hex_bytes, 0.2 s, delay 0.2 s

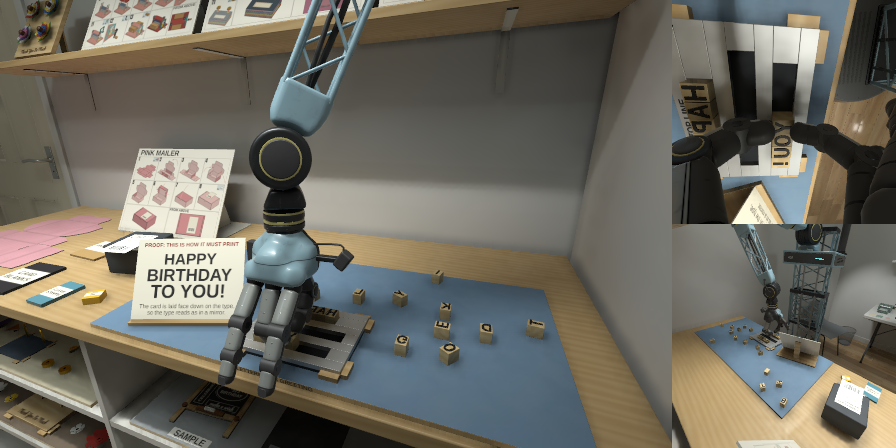R -84 336 458, -2 100 -7, -37 -8 -93, 14, tips 0 -21 158, 30 113 166, 0 16 159, -30 113 166. Camera 374, -1 31 95, 100 3 0

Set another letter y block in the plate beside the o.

8017FE811800800800E498007EA7FF80080080080080E801800800800
